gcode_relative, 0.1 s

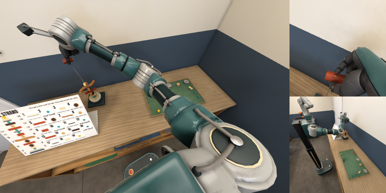R 700 112 383, 13 37 -92, 99 -7 12, 8, tips 15 30 124, 15 63 125, 7 44 67, -10 41 60, -22 40 54. Base. Head -28 55. Camera 119 -35 687, 51 -27 -82, -46 -89 0

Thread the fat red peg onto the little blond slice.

G91 G1 X0.0 Y0.1 Z-16.7 A0.0 B0.0 C0.0 S0.0
